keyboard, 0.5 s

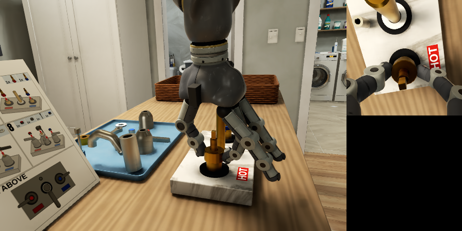R 69 199 433, 6 98 16, 83 4 -55, 32, tips 0 -29 176, 30 110 169, 0 26 177, -30 114 165. Base. Camera 1117, -1 28 96, 100 5 0

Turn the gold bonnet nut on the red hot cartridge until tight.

> a1 s1 i3 e54 j9 x15 thumb 0 1 0 index 0 -7 5 middle 0 0 1 ring 0 -12 7
